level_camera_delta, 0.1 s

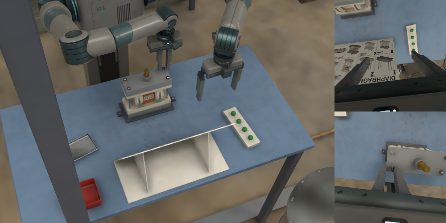R 32 1336 1205, 0 100 0, -95 0 -31, 22. L 220 1229 996, 0 100 0, 92 0 39, 128. Base. Camera 2420, 3 81 59, 100 -3 0

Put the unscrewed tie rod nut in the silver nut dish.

R499500500500500500485 L500500500500500500500 B500500500
